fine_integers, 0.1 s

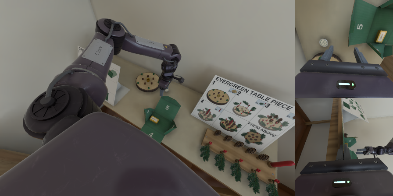R 249 147 1, 41 91 0, 0 0 100, 1. L 535 304 117, -1 0 -100, -98 -18 1, 67. Base. Camera 107 52 718, 42 40 -82, 69 -72 0
24857,14664,61,4243,19845,19879,110,53532,30377,11676,24133,-20039,-87,6706,0,0,0

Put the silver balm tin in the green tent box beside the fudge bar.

24857,14675,71,4244,19839,19889,10,58297,32270,11552,24198,-20069,-33,6706,-1,-13,-1
